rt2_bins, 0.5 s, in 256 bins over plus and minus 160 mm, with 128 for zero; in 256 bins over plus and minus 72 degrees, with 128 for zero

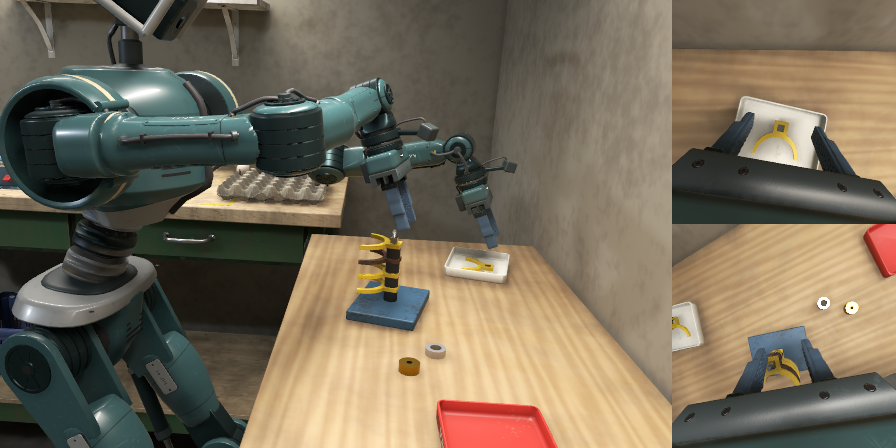R 494 44 182, 35 -4 -94, -13 -99 0, 48. L 673 354 79, 42 -5 -90, -13 -99 0, 80. Base. Camera 539 -948 441, -16 95 -27, 98 17 4

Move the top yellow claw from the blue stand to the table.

0 116 149 128 128 128 128 144 128 128 128 128 128 128 70 128 128 128
